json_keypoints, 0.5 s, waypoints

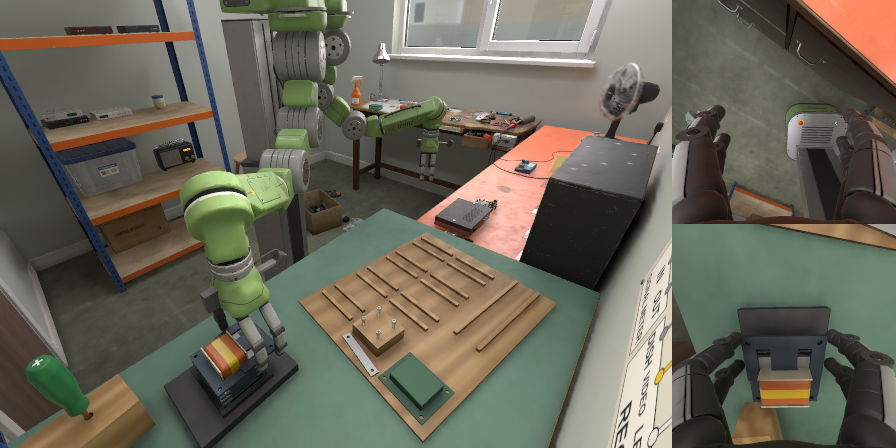R 121 -727 934, 0 -1 -100, 85 -52 0, 92, tips 18 -53 147, 18 54 147, -18 57 146, -18 -57 146. L 450 251 846, 0 0 -100, 0 -100 0, 126, tips 18 74 147, 18 -74 147, -18 -74 147, -18 74 147. Base. Camera 349 -1036 1378, -19 82 -54, 98 21 -3
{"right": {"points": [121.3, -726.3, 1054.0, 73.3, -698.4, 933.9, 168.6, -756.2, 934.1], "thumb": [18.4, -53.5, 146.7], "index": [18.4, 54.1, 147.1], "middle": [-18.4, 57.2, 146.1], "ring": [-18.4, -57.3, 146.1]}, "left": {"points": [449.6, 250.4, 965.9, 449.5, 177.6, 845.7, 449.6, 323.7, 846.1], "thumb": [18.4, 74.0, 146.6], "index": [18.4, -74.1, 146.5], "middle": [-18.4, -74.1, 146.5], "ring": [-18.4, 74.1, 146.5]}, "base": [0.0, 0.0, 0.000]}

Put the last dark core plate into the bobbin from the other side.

{"right": {"points": [117.5, -732.4, 1054.0, 75.8, -708.3, 933.9, 158.4, -758.5, 934.1], "thumb": [18.4, -46.2, 146.9], "index": [18.4, 42.2, 147.7], "middle": [-18.4, 59.8, 146.0], "ring": [-18.4, -60.0, 146.0]}, "left": {"points": [449.5, 250.4, 965.9, 449.4, 177.5, 845.8, 449.5, 323.6, 846.1]}, "base": [0.1, 0.0, 0.000]}
